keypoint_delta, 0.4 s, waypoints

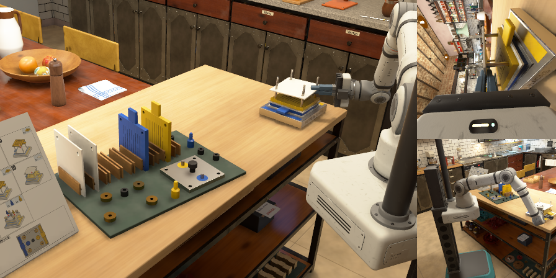R 410 671 1640, -99 8 13, 8 100 1, 3. Base. Camera 775, 3 48 88, 100 -5 0

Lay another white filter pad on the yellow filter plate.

R501524500500505501499496501 B500500500
